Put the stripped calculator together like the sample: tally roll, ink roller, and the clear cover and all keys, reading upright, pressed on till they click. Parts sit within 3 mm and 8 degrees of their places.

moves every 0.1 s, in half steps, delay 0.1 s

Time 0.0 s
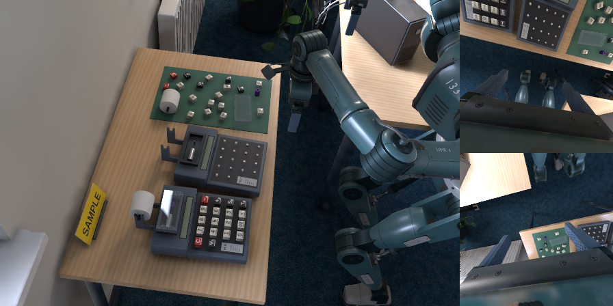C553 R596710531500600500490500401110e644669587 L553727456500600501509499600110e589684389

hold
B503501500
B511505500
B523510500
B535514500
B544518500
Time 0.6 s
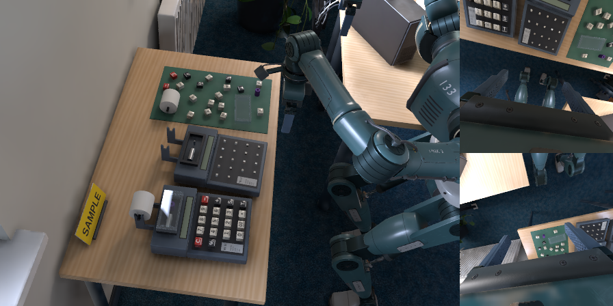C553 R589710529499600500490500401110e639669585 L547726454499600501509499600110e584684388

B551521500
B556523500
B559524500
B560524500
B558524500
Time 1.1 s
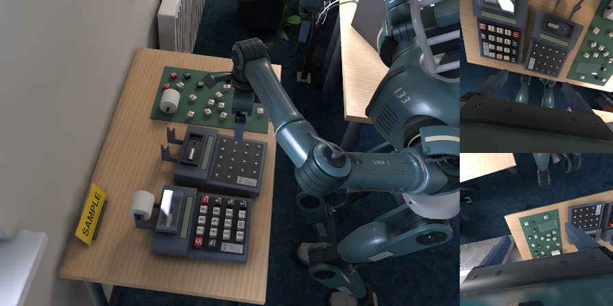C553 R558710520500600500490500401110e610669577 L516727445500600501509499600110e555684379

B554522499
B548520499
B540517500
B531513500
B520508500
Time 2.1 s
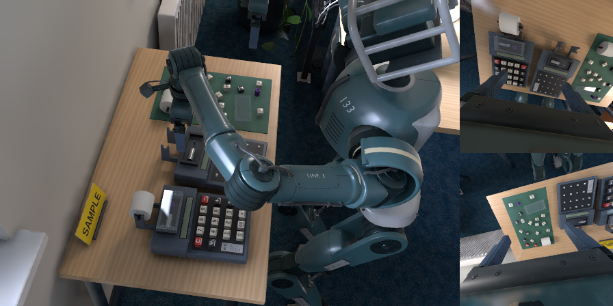C553 R528710511500600500489500401110e576669566 L486727436500600501509499600110e521684369

hold
hold
R484512502500508500462 L511500472500498500500
R464528502500518500500 L524500442
R441546502500532500500 L531500422500496500500
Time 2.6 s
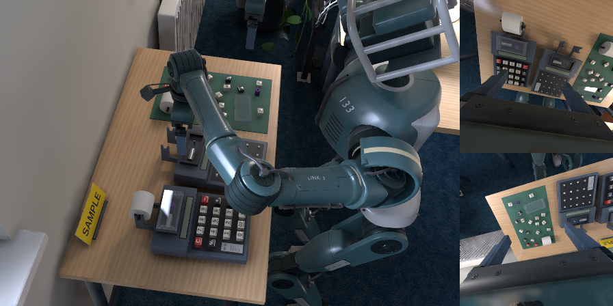C553 R525712511500600499485499401105e576669566 L487727432500600500508500600110e521684367

R421558505500546500500 L535500414500494500500
R408568507500560500500e447500470 L537500407500494500500
R404572505501568502500 L540500400499496498500
R404572505501574502500 L542500393499494498500
R403572508501578502500 L544500392500494497500e573516417
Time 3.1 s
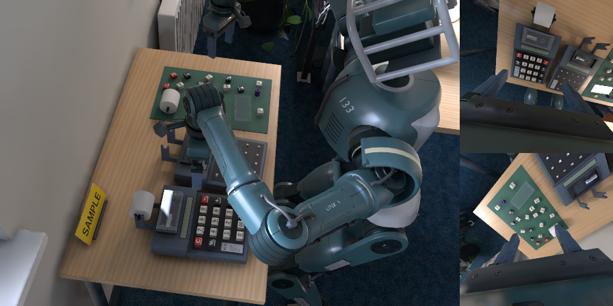C553 R503729512500600500439500421072e563670560 L497727407499600501504499600110e532687344

R405576507501578502500 L545500391500494497500
R406578505501578502500 L545500391499494498500
R411582505501574502500e436552458 L542500393499494498500
R416588505501570504500e440556457 L540498397500494500500
R431594505501560504500 L539498403500496500500
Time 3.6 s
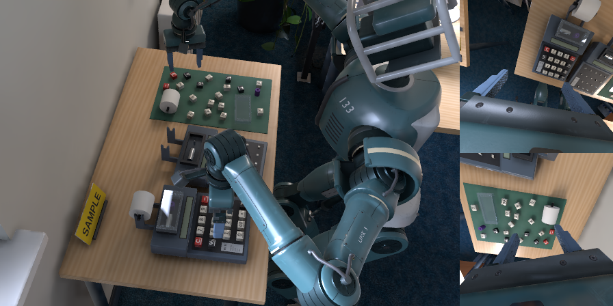C553 R478750513501600500402501480072e545679548 L508727377499600501498499600110e554694324

R445590504500548503500 L537500410499496498500
R467574502501528502500 L533500420499496498500
R484554502501512502500e486544495 L527500432499496498500
R494526499 L517500460
R498508501 L505500486
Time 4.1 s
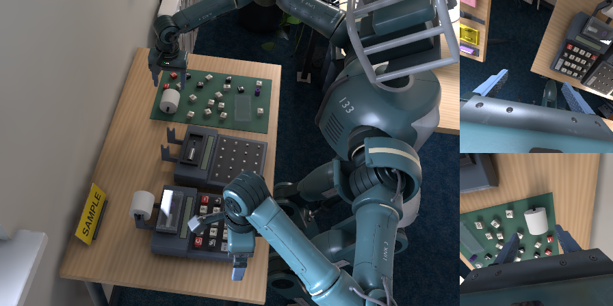C553 R468769514500600500400500510072e535693540 L517727356500600501494499600110e573703316

hold
R500500500
R499504498
R499526498
R499552496500502500500
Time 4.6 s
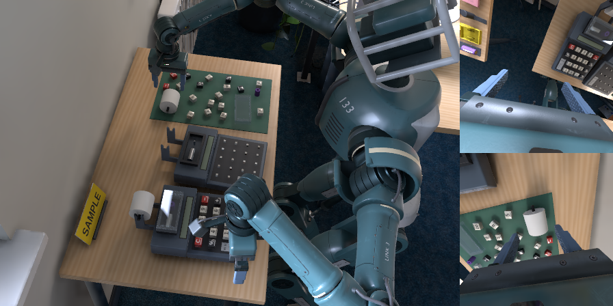C553 R467770514500600500400500510072e535694540 L517727355500600501494499600110e574703315

R499562496
R499558498
R500548500
R500538500
R502526499
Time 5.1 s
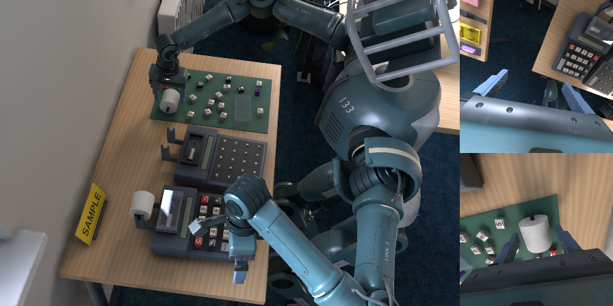C553 R467785514500600500401500511072e533702538 L517727355500600501494499600110e574703315

R502516499500500500477
hold
hold
hold
hold
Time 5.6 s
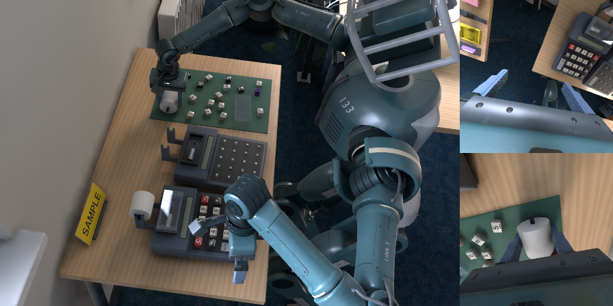C553 R467788513500600500401500511055e532705538 L517727355500600501494499600110e574703315

hold
R500500500500500500492
R500498500
R500492500
R499470498
R500448490
R500426467500502500500
R504416442
R505424416500502500500
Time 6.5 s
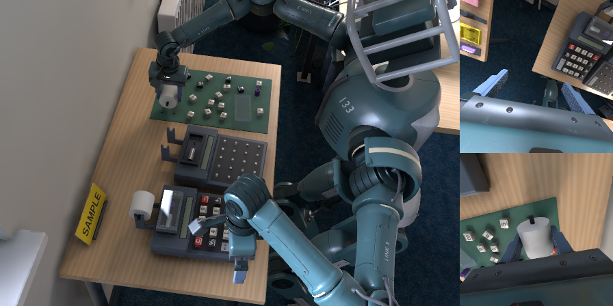C553 R468778510500600500401500512055e533699538 L517727355500600501494499600110e574703315

R505442401500504500500e488462451
R507458392e483470438
R507466390500504500500 L500500500
R507474387
R505482391498502501500
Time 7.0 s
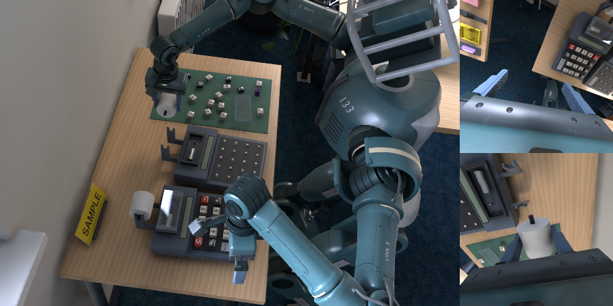C553 R469763484500600501401500514055e530690524 L517727355500600501494499600110e574703315

R505500414
R503516445
R501514474
hold
R500498500500502500500
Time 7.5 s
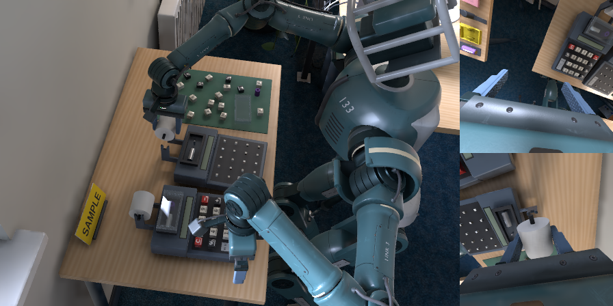C553 R471763465500600500401500515055e527692511 L517727355500600501494499600110e574703315

hold
hold
R501534502
R503564500
R503560500
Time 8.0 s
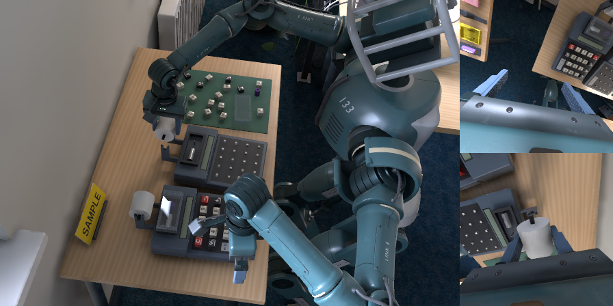C553 R471765465500600500401500516055e527693511 L517727355500600501494499600110e574703315

R500534500
R500520500
R500514500
R500508500
R500504500
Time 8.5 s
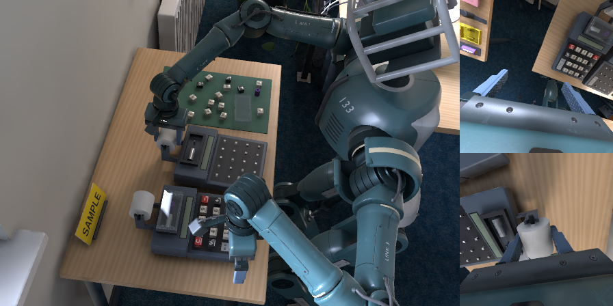C553 R471776465500600500401500516055e526699511 L517727355500600501494499600110e574703315

hold
hold
R502502499500500500511
hold
hold
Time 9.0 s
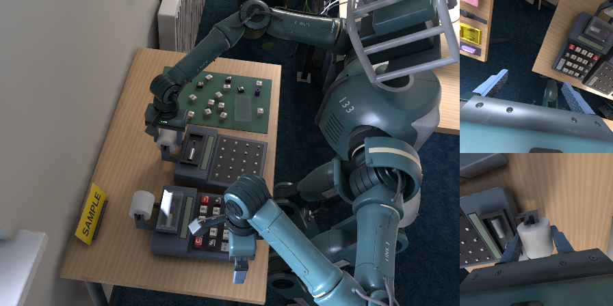C553 R471776465500600501401500516061e526699511 L517727355500600501494499600110e574703315

hold
R500488500
R500466500
R500434503e506460505
R501404504e512442506
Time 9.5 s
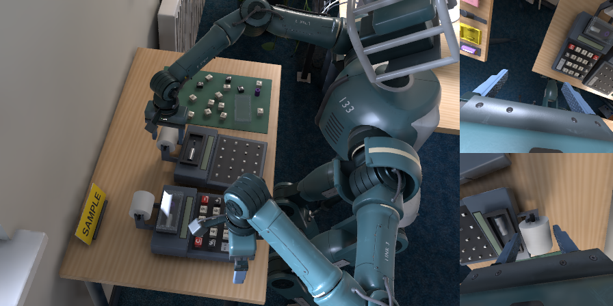C553 R471771465500600500401500516066e526697511 L517727355500600501494499600110e574703315

R521404522500502500461
R555434553
R579470581499504498500
R589498591499506498500
R591518591
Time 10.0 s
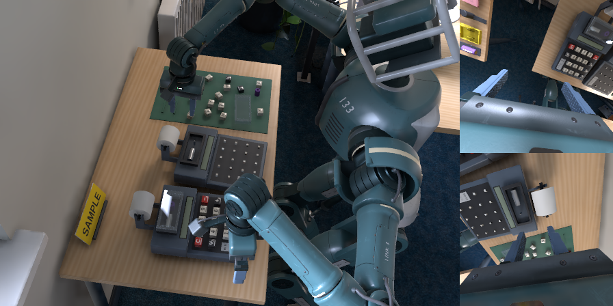C553 R483754477499600500402499518040e533681526 L517727356500600501494499600110e574703315

R593528590500504497500
R593532590500506497500e563496593
R590534590e568516597
R589536588500504500500e575538599
R591538587499506498500e585556599
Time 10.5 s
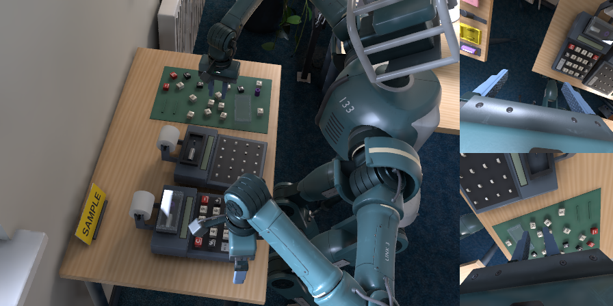C553 R508762501499600500402499522027e550679554 L517727355500600501494499600110e574703315

R591540587e594572592
R588540587502504499500e607576582
R585544583502504499500e616572568
R582548579502504499500e620572553
R567550565
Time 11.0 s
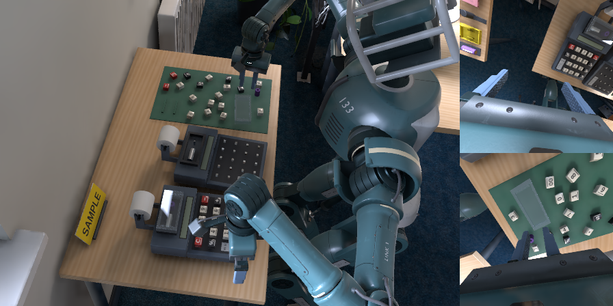C553 R531773524499600500403499526027e577697577 L517727355500600501494499600110e574704315

R542546543
R521532522
hold
R501502502
hold
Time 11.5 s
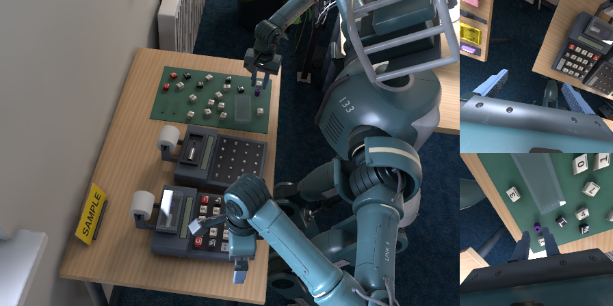C553 R539781533500600500404500527027e592706582 L517727355500600501494499600110e574703315

hold
R498514501
R497526502
R497528502
R498524501
R502520499e496508501
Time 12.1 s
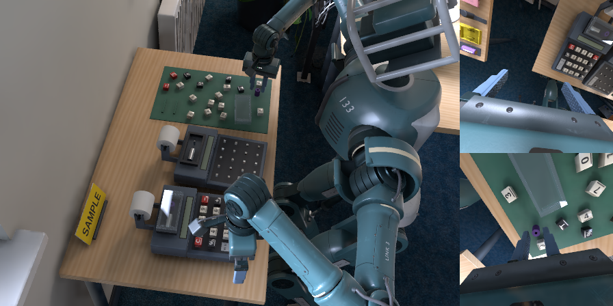C553 R538786533500600500404500527027e591706581 L517727355500600501494499600110e574703315

R501512502500502500483e501508502
R500506500e501504502
Re500502500
hold
R500500500
